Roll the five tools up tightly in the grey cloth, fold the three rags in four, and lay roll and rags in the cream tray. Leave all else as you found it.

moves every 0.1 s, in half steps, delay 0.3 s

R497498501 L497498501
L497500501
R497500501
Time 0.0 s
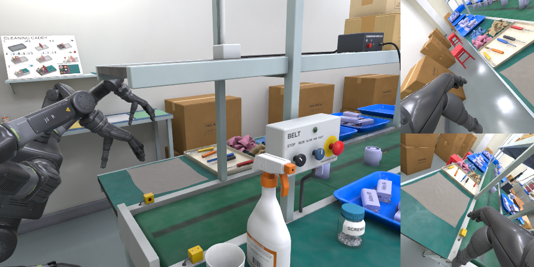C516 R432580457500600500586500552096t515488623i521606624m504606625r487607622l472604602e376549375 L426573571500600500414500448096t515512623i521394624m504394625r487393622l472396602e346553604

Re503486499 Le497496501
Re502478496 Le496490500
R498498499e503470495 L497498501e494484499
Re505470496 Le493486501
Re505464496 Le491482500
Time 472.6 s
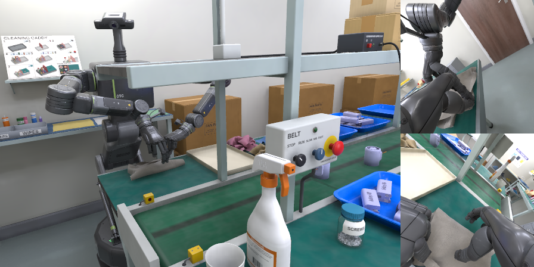C516 R451605524504600503561500421076t515501625i524592625m506592625r490541566l478539560e368536502 L455612550470591471565542563000t515461625i524454624m508451627r489457556l478458551e526529622

R498506499501500498500
hold
R497500501
hold
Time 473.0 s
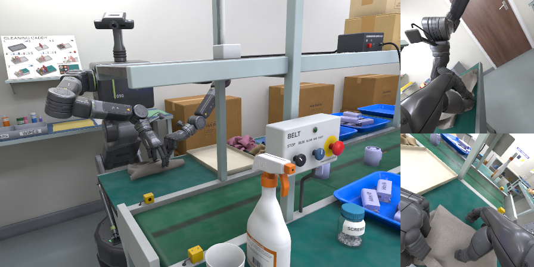C516 R450609524505600504561500421076t515501625i524592625m506592625r490541566l478539560e367538502 L455612551466588468564547560000t515461625i524454624m508451627r489457556l478458551e526530623

R497498501
hold
hold
L496498498
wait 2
L497498501
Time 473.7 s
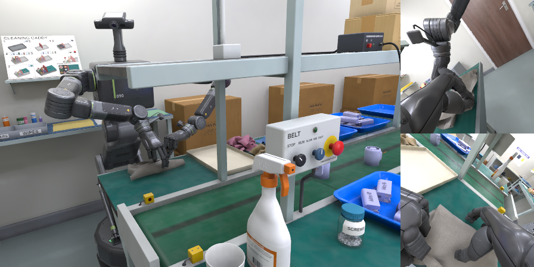C516 R450609524506600504561500421076t515501625i524592625m506592625r490541566l478539560e367538502 L455612551466588468564547560000t515461625i524454624m508451627r489457556l478458551e526530623

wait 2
R500502500t500502500i500496500m500496500 L499498497
R501508498t500504500i500495500m500495500 L500498496e500504500
R501512498i500495500m500495500 L504498493e500504500
R499512497t500504500i500496500m500496500 L504498493e500504500
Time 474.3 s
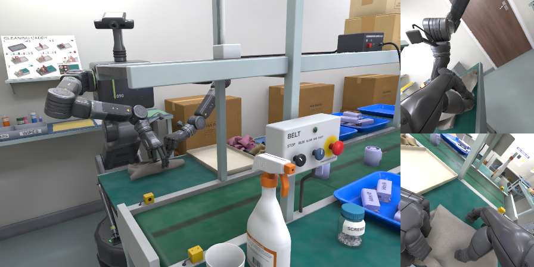C516 R450609524506600504561500421076t515501625i524592625m506592625r490541566l478539560e367538502 L455612550466588468564547560000t515461625i524454624m508451627r489457556l478458551e526530622

R499510497t500504500i500497500 L503498495
R499510497t500501500i500499500m500499500 L501498494
R501510498t500505500i500497500m500497500r500500499l501500499 L501498494
R501510498t500512500i499493500m500493500r500500497l501500497 L501498494
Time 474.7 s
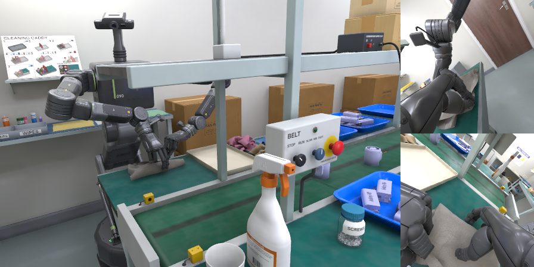C516 R451612523506600505561500421065t515506625i524586625m506586625r490541566l478539560e367540503 L456612549466588468564547560000t515461625i524454624m508451627r489457556l478458551e526531622

Rt501517499i499490500m500491499
Rt501512499i499491500m500492499r500500497l501500497 L500498500
Rt500507499i500493499m500493499r500500497l501500497
Rt500505499i500494499m500495499
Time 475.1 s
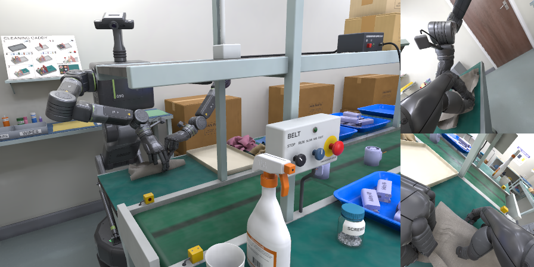C516 R451614522506600504561500420052t515514625i524582625m506581625r490541564l479539558e367541503 L456612548466588468564547560000t515461625i524454624m508451627r489457556l478458551e526530621

Rt500504500i500496500m500496500r500500497l500500498
Rt500503500r500501498l500501499
Rt500503500m500498500
Rt500507499i500495499m500496499r500501501l500501501
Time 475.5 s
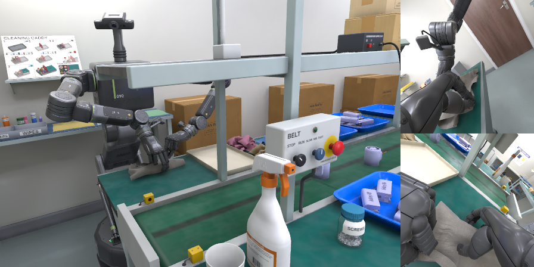C516 R451614522506600504561500421050t515514624i524578625m506579625r490540561l479539555e367541503 L456612548466588468564547560000t515461625i524454624m508451627r489457556l478458551e526530621

Rt501512499i500493499m500493499r499501500l500501500
Rt501516498i499492499m500492499r499501498l500501499
Ri499492499l500500498
Rr500501497l500500498
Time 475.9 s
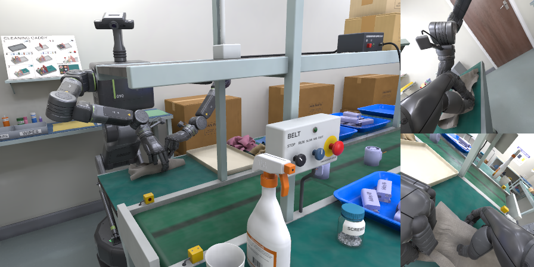C516 R451614522506600504561500421049t515513624i524578625m506578625r490541560l479540554e367541503 L456612548466588468564547560000t515461625i524454624m508451627r489457556l478458551e526530621

Rm499492498l500500498
hold
Rr500501499l500501499
hold
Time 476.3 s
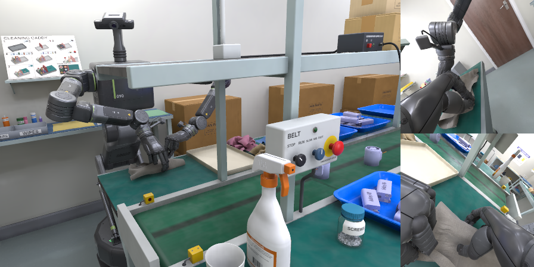C516 R451614522506600504561500421049t515514624i524578625m507578625r490542557l478541552e367541503 L456612548466588468564547560000t515461625i524454624m508451627r489457556l478458551e526530621

Ri500492499
Rt501515498i500491499m500492499
Rt501515498
Ri499492499m500494499
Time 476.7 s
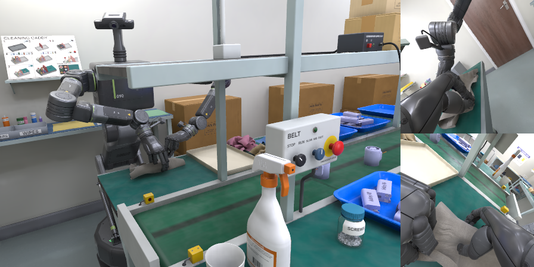C516 R451614522506600504561500421046t515515624i523577625m506577625r490543556l478542551e367541503 L456612548466588468564547560000t515461625i524454624m508451627r489457556l478458551e526530621

Rt500511498i499493499m500494499 L498498499
hold
Ri499493499m500494499
Rt500511498i500494499m500494499
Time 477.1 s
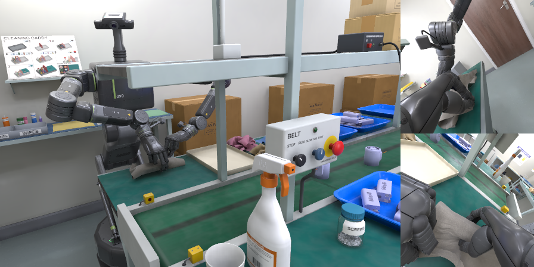C516 R451614522506600505561500421031t516524624i524571625m506570624r490543556l478542551e367541503 L456612548466588468564547560000t515461625i524454624m508451627r489457556l478458551e526530621

Ri500494500
Rt500512497i500494499
Rt500513497i499494499m500494498
Ri499494498
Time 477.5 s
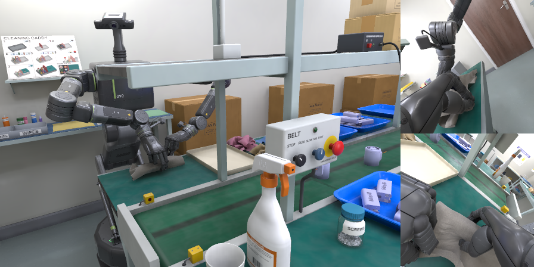C516 R451614522506600505561500421027t516525624i523568624m506567624r490543556l478542551e367541503 L456612547466588468564547560000t515461625i524454624m508451627r489457556l478458551e526530621

Ri499495499m500495499
hold
hold
Rt500512497i500494499m500495498
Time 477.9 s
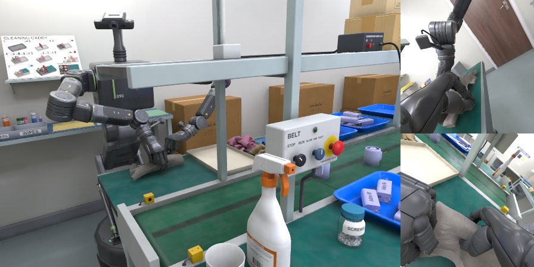C516 R451614522506600504561500421024t516526624i523565624m506566624r490543556l478542551e367541503 L456612547466588468564547560000t515461625i524454624m508451627r489457556l478458551e526530621

hold
Rt500513497
hold
hold
